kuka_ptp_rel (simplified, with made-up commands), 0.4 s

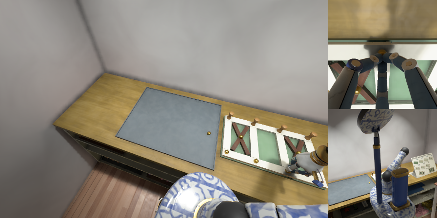R joints 74 52 41 96 -43 49 -75, 405 -356 60, 0 1 -100, 50 86 0, 1, tips 0 -8 148, 8 5 148, -8 5 148. Torso joints 578. Base. Camera 11 177 777, 60 21 -78, 33 -94 0

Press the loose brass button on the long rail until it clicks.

PTP_REL {A1 -0.41, A2 0.69, A3 -0.53, A4 -0.19, A5 -0.36, A6 -0.56, A7 0.24}
GRIP(0.0)
SET_thumb({thumb_x 0.0, thumb_y 2.6, thumb_z -1.7})
SET_index({index_x -4.0, index_y -2.5, index_z -2.2})
SET_middle({middle_x 1.6, middle_y -0.6, middle_z -2.3})
